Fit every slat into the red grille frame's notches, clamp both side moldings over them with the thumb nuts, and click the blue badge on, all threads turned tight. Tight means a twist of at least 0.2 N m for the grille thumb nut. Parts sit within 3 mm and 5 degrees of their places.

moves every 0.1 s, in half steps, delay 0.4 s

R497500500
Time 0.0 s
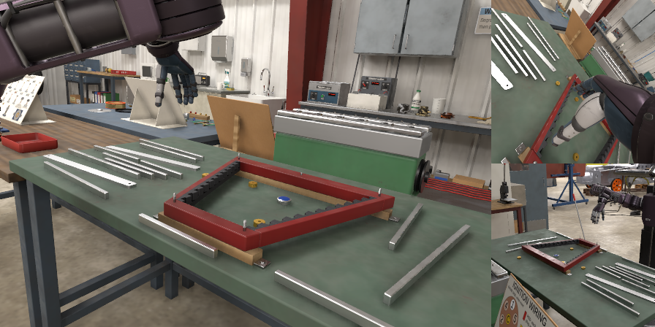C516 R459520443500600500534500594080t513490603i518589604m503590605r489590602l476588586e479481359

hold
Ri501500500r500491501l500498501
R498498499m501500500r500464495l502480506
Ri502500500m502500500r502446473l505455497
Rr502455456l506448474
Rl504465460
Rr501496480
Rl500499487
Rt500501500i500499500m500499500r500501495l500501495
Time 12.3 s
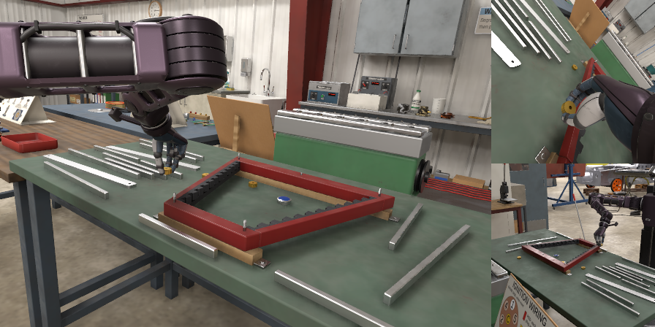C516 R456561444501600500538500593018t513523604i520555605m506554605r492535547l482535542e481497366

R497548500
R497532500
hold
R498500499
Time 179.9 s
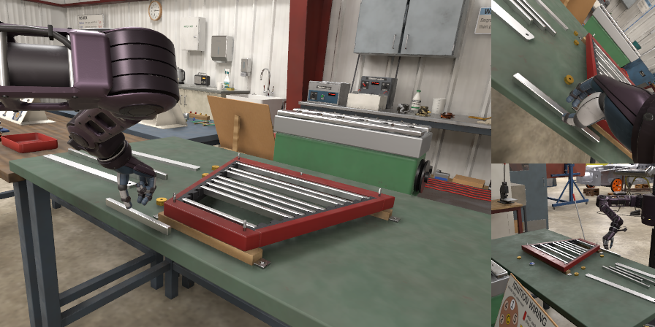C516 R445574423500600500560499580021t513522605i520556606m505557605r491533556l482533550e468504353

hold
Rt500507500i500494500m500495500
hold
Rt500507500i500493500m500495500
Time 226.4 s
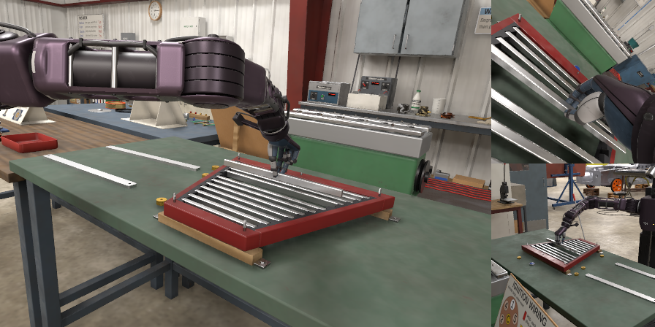C516 R524561453499600500560500580007t512531604i520551605m506551605r492536547l481535543e487502373

hold
Rt501513495m499492496r500501500
R494496501
hold
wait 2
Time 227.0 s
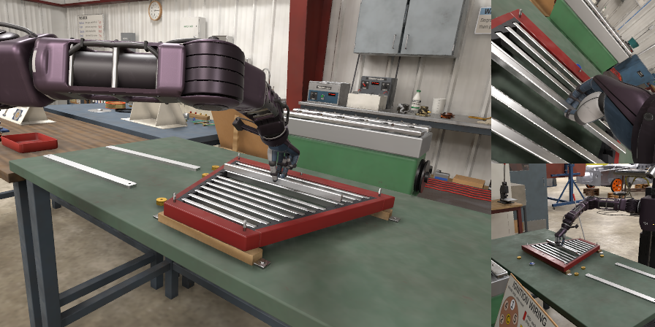C516 R524563453500600500561500580007t512531604i520551605m506551605r492536547l481535543e487503373

R497504498
R495510497500500503500
R495514497
R495514497
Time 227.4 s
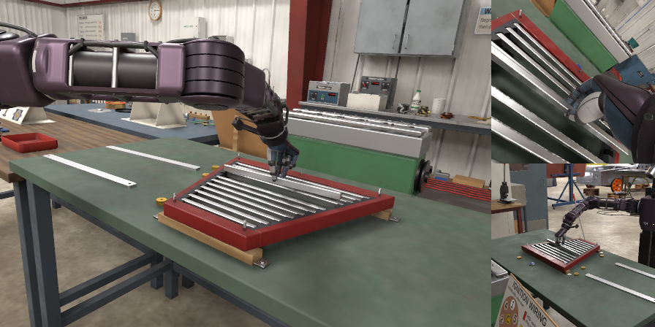C516 R524563453500600500561500580007t512531604i520550605m505550605r492536547l481535543e487503373

R493510495
R492502494
R490498493
R490496493
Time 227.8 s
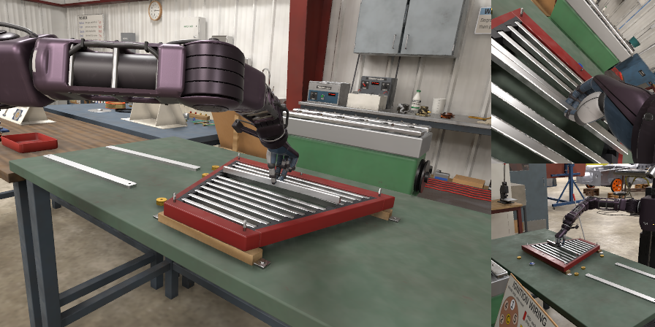C516 R523565453498600501561500580007t512530604i520550605m505550605r492536547l481535543e487503373

R490498498
R487498501
R487498505
R487498505
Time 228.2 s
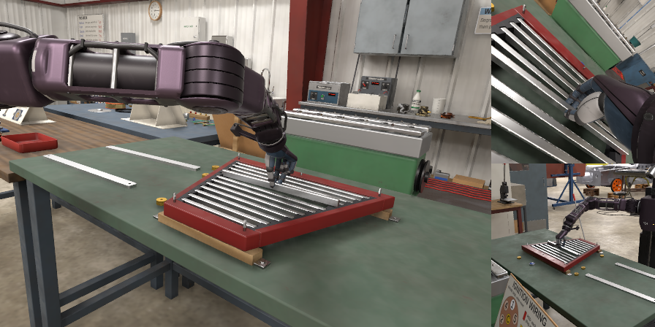C516 R522567452498600501561500580007t512530604i520550605m505550605r492536547l481535543e487504372

R494502505
R498504506
R500504507
R500504507
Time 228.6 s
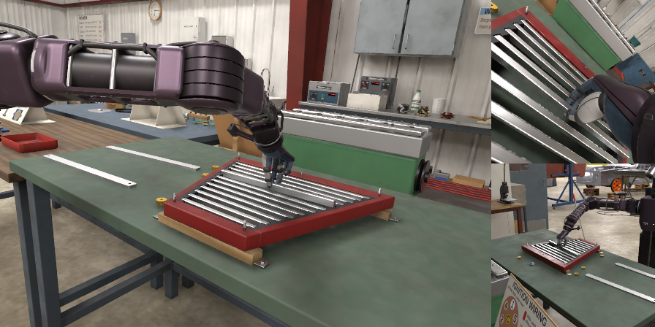C516 R520567452498600501561500579007t512530604i520551605m505550605r492536547l481535543e487504372

R499504504
R499504504
R497504500i500494498m499494498
R497506498
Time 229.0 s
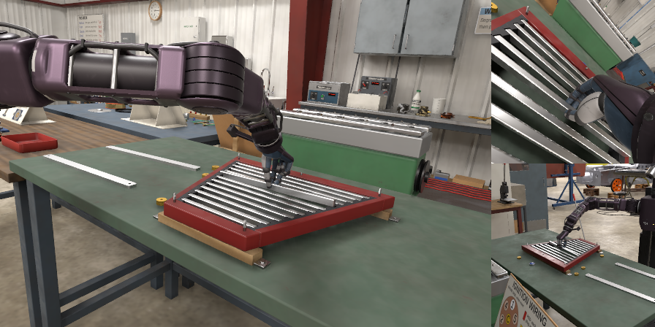C516 R521568453498600501561500579007t511530604i519550605m505550605r492536547l481535543e487504373

R498504496
R497500498
hold
hold
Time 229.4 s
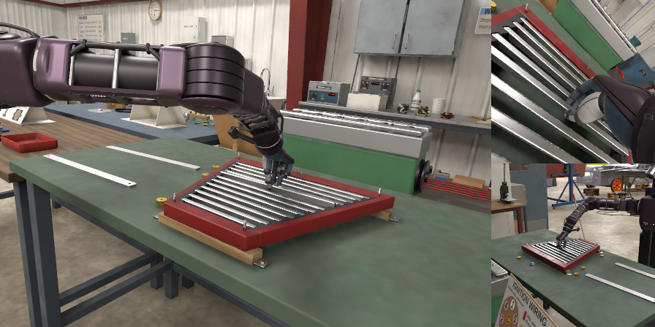C516 R521569454498600501561500579007t511530604i520550605m505550605r492536547l481535543e487504374

hold
Rt500507498i499497499m500497499
Rt500501500i500499500m500499500
Rt500498500i500502500m500502500
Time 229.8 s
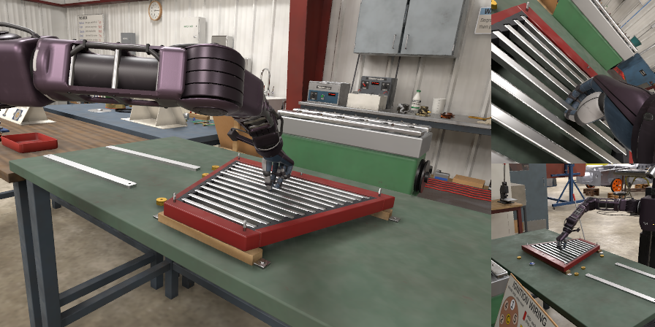C516 R521570453498600501561500580007t512530604i520550605m504550605r492536547l481535543e487504374

Rt500498500i500503500m500503500
hold
R498500499t500499500i500501500
R498500499
R498498499
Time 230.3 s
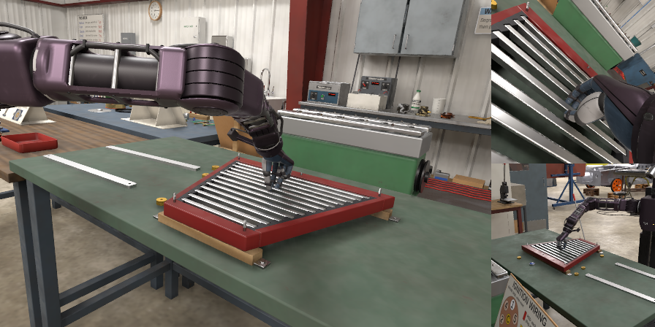C516 R521570453498600501561500580010t511528605i520551605m505551606r492536547l481535543e487504374

R497488500
R497472500
R491452503500500497500t501499500r500500502l500500502e499486492
R478432507r500498505l501498504e498480489
R451434515t501499500m501500500r500499503l501497504
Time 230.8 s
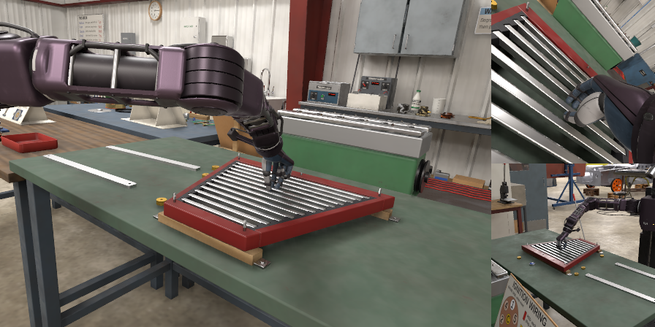C516 R521570453498600501561500580013t511527604i520553605m505553605r492536547l481535543e487504373

R421454526498500499500r500498505l501498504
R400478535r500499504l500500502
R390492538498498499500l500500502
R390498538
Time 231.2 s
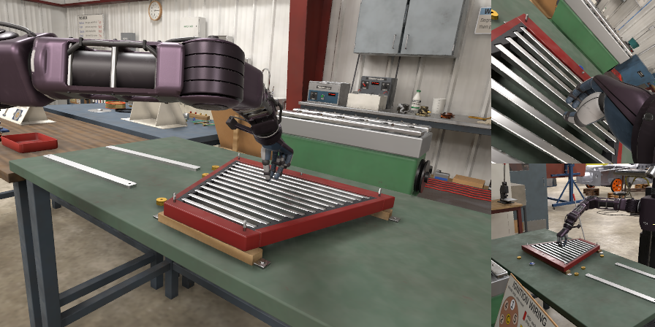C516 R519561454500600501561500580014t512526605i520553605m505553605r492536549l481535545e487502372

R390500535499498502500r500500501l500500501e499482543
R393500535500498503500l501500501e496478555
R389498537
R389498537500496500500
